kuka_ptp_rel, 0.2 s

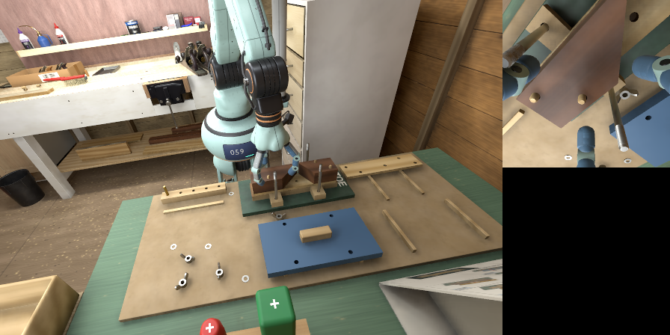R joints -9 17 114 -1 43 -4, 412 69 114, -2 0 -100, 97 24 -2, 84, tips 0 -51 147, 44 25 147, -43 25 146. Torso joints 285. Base. Camera 918 -15 522, -79 4 -61, 14 98 -11

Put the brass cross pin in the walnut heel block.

PTP_REL {A1 0.19, A2 -3.13, A3 -1.30, A4 0.12, A5 4.42, A6 -0.34}
GRIP(71.4)
SET_thumb({thumb_x 0.0, thumb_y 9.0, thumb_z 0.0})
SET_index({index_x -7.8, index_y -4.7, index_z 0.0})
SET_middle({middle_x 8.1, middle_y -4.5, middle_z 0.1})
